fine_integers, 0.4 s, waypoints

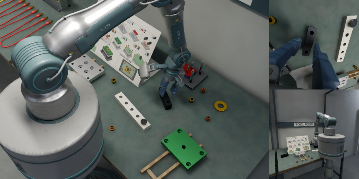R 504 -88 70, -17 9 -98, -85 49 19, 40. Base. Camera -175 -593 1156, 43 44 -79, 71 -70 0
50432,-8774,7036,15244,-26242,-2504,3984,0,0,0

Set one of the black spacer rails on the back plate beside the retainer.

50433,-8751,4258,15247,-26247,-2502,3984,-4,-7,-2
